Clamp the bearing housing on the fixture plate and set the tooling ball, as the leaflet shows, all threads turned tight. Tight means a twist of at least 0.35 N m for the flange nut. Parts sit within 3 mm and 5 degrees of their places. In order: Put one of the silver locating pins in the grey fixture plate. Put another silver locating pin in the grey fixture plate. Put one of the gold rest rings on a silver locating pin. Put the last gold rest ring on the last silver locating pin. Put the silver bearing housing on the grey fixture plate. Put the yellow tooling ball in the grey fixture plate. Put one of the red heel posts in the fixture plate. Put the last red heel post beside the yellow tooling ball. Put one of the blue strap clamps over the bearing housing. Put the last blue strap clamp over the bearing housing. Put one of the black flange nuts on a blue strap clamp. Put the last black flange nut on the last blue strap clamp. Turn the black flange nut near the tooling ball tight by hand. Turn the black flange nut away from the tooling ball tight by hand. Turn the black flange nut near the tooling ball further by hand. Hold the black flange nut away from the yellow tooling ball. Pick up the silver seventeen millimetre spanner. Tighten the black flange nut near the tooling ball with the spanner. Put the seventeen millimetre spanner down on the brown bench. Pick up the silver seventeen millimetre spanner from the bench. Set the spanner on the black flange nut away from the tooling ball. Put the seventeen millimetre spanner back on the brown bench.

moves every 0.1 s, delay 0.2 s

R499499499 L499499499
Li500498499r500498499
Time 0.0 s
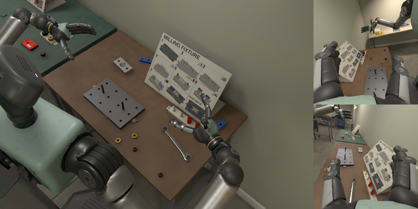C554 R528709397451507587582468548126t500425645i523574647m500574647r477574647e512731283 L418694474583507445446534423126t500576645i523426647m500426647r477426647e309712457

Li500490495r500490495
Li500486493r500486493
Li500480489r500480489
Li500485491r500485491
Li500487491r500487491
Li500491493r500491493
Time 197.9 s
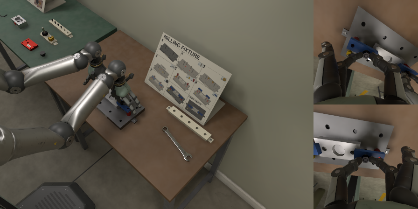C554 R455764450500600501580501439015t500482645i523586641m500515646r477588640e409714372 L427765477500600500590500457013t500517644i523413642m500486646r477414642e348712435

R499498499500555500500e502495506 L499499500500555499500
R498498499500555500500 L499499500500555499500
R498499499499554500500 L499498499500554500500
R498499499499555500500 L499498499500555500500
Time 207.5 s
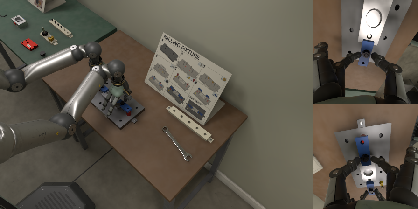C554 R455764450500600500427500432024t500478645i523597634m500520647r477596635e410708378 L427764477500600500442500419024t500522645i523406636m500481646r477408637e348711436

R500499498501447500500i500503498 L498499499500447500500r500495496
R500499499501445500500 L499499499500445500500i500498498
R499499499500445500500 L499499499500445500500
R499499499500446500500 L498499499500446501500
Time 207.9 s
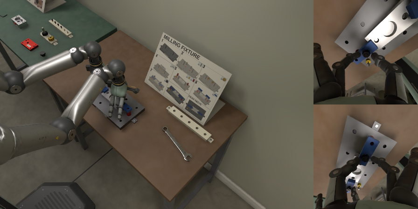C554 R455764450500600500486500401024t500478645i523602630m500520647r477602630e410711375 L427764477501600500506499400025t500522645i523399630m500480647r477399631e347712435

R499499499501446500500 L498499500500446501500
R500499499501445501500 L499499499501445500500
R500499500501446501500 L499499499501445500500
R499499500501446500500 L499499499500446501500
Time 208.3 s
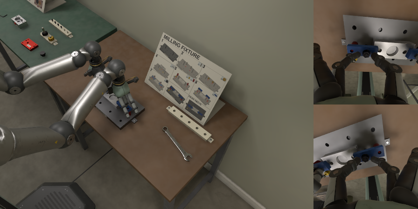C554 R455764450500600500564500423024t500478645i523602629m500520647r477602630e409713372 L427764477501600499578499438025t500522645i523398629m500480647r477398629e347712435

R499499499501445500500 L499499499500446501500
R499499499500445500500t500502500m500498500 L499499498500445501500t500497500m500503500e509493501
R499499499500446500500t500505500m500495500 L500499498500445500500t500494500m500505500
R499499500501451500500 L499499499500451500500m500505500
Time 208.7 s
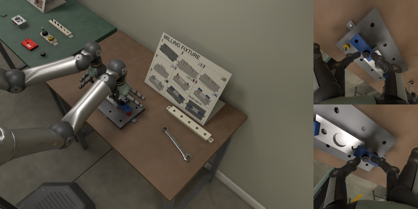C554 R456764450500600500600500496024t500478645i523602629m500520647r477602630e409714372 L427765477500600500599500516025t500522645i523398629m500480647r477398629e349710435

R499501500501469500500t500501500m500499500 L499500499500470500500t500497499i500500501m500504499
R499502499500488500500t500503499i500498502m500494498r500499501 L499501498500488501500t500494498i500504503m500509497r500506505
R499501499500499500500t500505498i500494505m500492497r500496504 L499500499500499501500i500506505
R500500499500508500500r500493506 L499500499500508500500t500494498i500506505r500506505
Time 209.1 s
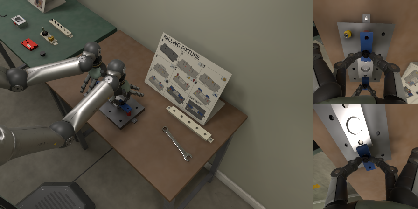C554 R455764451500600501585499553018t500481645i523602629m500517647r477602630e409713373 L427765477501600500573499569016t500518645i523398629m500484646r477398629e352708435

R500499499500528500500i500494505r500493506 L498499499500528499500i500506505r500506505
R499499498500547500500t500505499i500494505r500493505 L498499500500546500500t500496499i500506505m500506498r500506505
R499499498500554500500i500494505 L498499500500554500500t500495499i500507505m500507498r500507505
R499499498500554500500r500497502 L498499500500555499500t500495498i500507504r500504503
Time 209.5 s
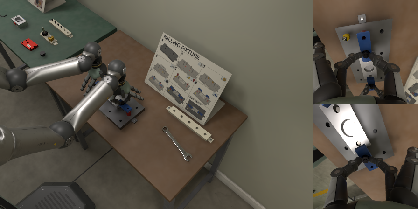C554 R455765451500600500596500527015t500482644i523596635m500515646r477596635e409713373 L427765477501600500589500546014t500517645i523405635m500486646r477405636e351709435

R499499498499554500500t500505498r500495503 L498499500500554499500i500506504r500501501
R499499499499555500500r500494504 L499499500500554499500t500494498i500506503r500501501
R499499499499554499500 L499500500500554499500i500506503r500500499
R499499499499554499500 L499499500500555499500
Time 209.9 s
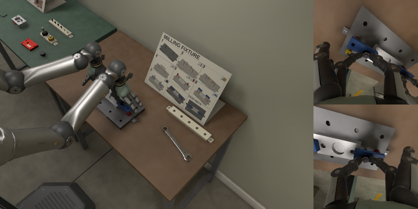C554 R455765450499600500584501446015t500482645i523591638m500515646r477590639e409714372 L427765477500600500594500465014t500517645i523412640m500486646r477409639e348712435

R499499499500555500500e501495505 L499499500500555499500
R499499499500555500500 L499499500500554499500i500502501r500505503
R498499499499554500500 L499499500500554499500
R498499499499554500500 L499499500500555500500r500507504
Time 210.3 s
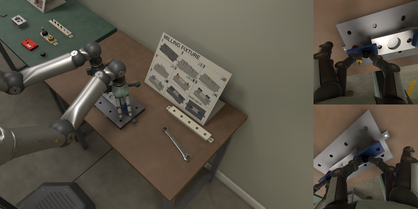C554 R455765450500600501516501401013t500483644i523591639m500513645r477586642e409713373 L427765477500600500536500407014t500517645i523418643m500486646r477410638e347713434

R498499500499555500500 L500499500500555500500
R499499500499550499500t500504499m500497499 L500499499500550499500t500496498m500505498r500502501
R499499499499531499500t500501500m500499500 L499499499500530499500t500499500m500501500r500498499
R499498499500512500500t500499500m500500499 L499499499500511500500t500501500m500499500r500497499
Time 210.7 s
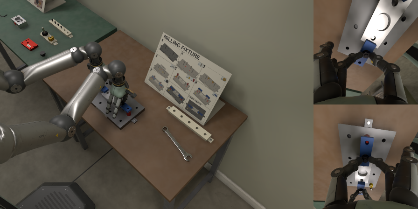C554 R455765450500600501438500421013t500483644i523591639m500514645r477586642e410709377 L427765477500600500456500410014t500517645i523419643m500486646r477417643e347712435

R499497499500501500500m500501500 L499497499500501500500
R499496499500492500500t500498500 L499497499500493500500t500501500m500499500
R499496498500472500500m500501500 L499498500500472500500t500501500m500499500
R499498498500454500500t500498500m500502500 L499498500500454500500t500504500m500497500
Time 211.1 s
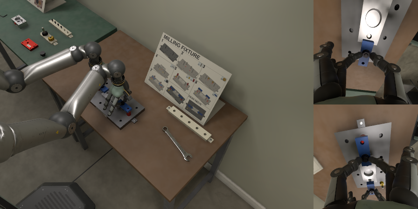C554 R455764450500600500428500431016t500482644i523591639m500515646r477586642e410708379 L427765477501600500443500418017t500519645i523419643m500485647r477414642e347712435

R500499498501446500500t500498500i500503498m500503500r500504497 L499498499500446500500m500497500
R500499499501444500500t500498500i500507495m500504500r500510493 L499499499500445500500i500496498m500497500r500497498
R500499498501445500500m500503501r500511492 L498499499500445501500t500501500i500488493m500497500r500491494
R500499499501446500500r500512491 L498499499500446501500i500486492r500490493
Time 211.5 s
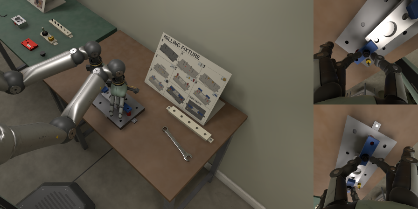C554 R455764450500600500486500401020t500480644i523592638m500517646r477587641e410710376 L427764477501600500506500400022t500522645i523419643m500482647r477414642e347712435

R499499499500446500500i500504497 L499499499500446500500i500487491r500490493
R499499500500446500500t500499500i500504497m500501500r500506495 L499499499500445500500i500489492r500491493e503498501
R500499500501446500500i500504497 L499499499500446501500r500493494
R499499500501446500500i500504496 L499499499500446501500i500495496
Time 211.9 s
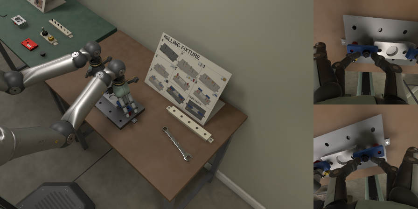C554 R455764450500600500564500423023t500479645i523597634m500520647r477600631e410713373 L427764477501600499578499438025t500522645i523404635m500480647r477403634e347712435

R499499499501446500500 L499499498501446501500
R499499499501446501500t500501500i500503497m500498500 L499499498500446501500t500497500i500499499m500502500
R499499499500445501500t500504500m500495500 L499499499500445500500t500494500m500505500
R499499500500450500500 L500499499500450500500
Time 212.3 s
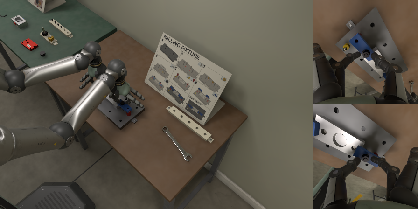C554 R456764450500600501600500496025t500478645i523601630m500520646r477602629e409714372 L427765477500600500599500516025t500522645i523398630m500480647r477400631e349711435

R499501500500470500500t500504500m500496500 L499501498500470501500t500498499m500502499
R499502499500489500500t500501500 L499501498500489501500t500495498i500501501m500507497r500499499
R499501499501499500500t500504499i500497503m500493498r500497503 L498501499500499500500t500494498i500504504m500508497r500503502
R499500499501508500500t500505498i500494505m500492497r500494505 L498500499500508500500i500507505r500505504
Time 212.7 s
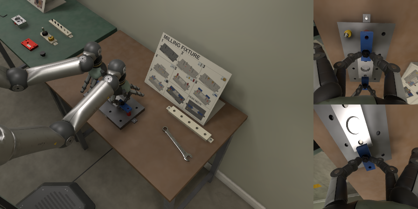C554 R455764451500600500585500552016t500482645i523602629m500516646r477602629e409713373 L427765477501600500573500569017t500518645i523399630m500484646r477400632e353708435

R499499499500528500500 L498500500500528500500i500507506r500505504
R499499499499546500500t500505498i500494505r500494505 L498500500500546500500i500506505r500503502
R499499499499553500500t500505499i500494505r500494505 L498500500500553499500i500507504
R499499499500555500500i500493505r500493505 L498500500500555499500i500504503r500501500
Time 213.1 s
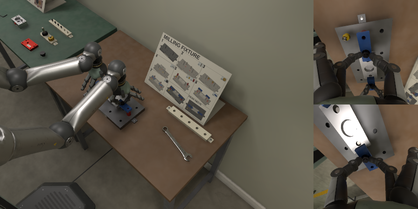C554 R456765450500600501596500526014t500482644i523597634m500514646r477597634e409713372 L427765477500600500589500546015t500517645i523405636m500485646r477407638e352708435

R499499498500555499500i500493505r500496503 L498499500501556499500
R499499498499554499500 L498499501500555499500
R499499499499554500500i500496502r500498501 L498500501500554499500
R499499499500554500500e501496504 L499500501500554499500
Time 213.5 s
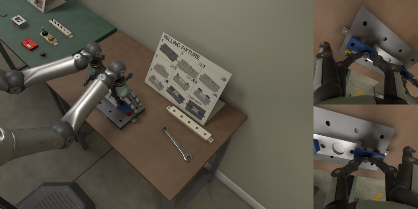C554 R455765450500600501584500446014t500482645i523590639m500514646r477591638e409714372 L427765477500600500593500464015t500518645i523411640m500485646r477413641e348712435

R498499499500555500500 L499500501500555499500
R498499499499554500500i500496502r500497502 L499500500500554500500
R499499500499554500500 L500500500500554500500
R498499500499555500500i500495502r500497502 L500499500500555499500
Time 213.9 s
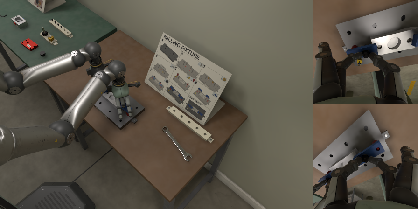C554 R455765450500600501507501400014t500482645i523586641m500514646r477588640e409712374 L427765477500600500527500404015t500518645i523410639m500485646r477414642e347712435

R498499499499555500500 L500499500500555499500
R498499499499550500500t500503499i500499501m500495499r500499500e501490512 L500499500500550499500t500496499m500504499r500497498e506492508
R498499499499531500500t500501500i500502499m500499500r500501500 L500499499500531499500t500499500m500501500r500499499
R499499499500512500500t500499500m500501500 L499499499500511500500t500500499m500499500r500499500
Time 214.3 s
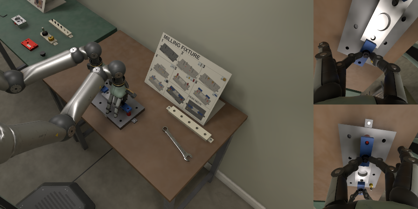C554 R455765450500600501438501421014t500482645i523581643m500514646r477586642e410709377 L427765477500600500456500410015t500518645i523410639m500485646r477414642e347712435

L499499499500502500500t500501500
Rt500499500m500501500 Lm500499500
Rt500499500i500501500 Lt500501500m500499500
Rt500497500m500503500 Lt500503500i500498499m500497500r500498499
